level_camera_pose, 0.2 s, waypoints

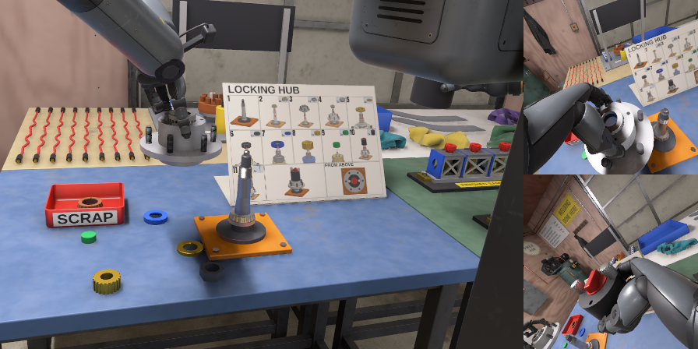R 376 160 1032, -95 26 -15, -16 1 99, 77, tips 10 1 123, 28 93 125, 6 95 125, -17 96 121. L -126 249 878, 31 94 12, 36 0 -93, 75, tips 12 -1 124, 28 -92 125, 6 -93 125, -14 -43 56. Base. Camera 505, 3 36 93, 100 -8 0
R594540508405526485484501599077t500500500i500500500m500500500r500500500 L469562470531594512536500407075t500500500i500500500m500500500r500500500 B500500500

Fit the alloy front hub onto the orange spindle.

R594539508405526485484500599062t509542496i499476500m499486499r501494501 L475558472531594512536500407060t507457495i498521499m500521497
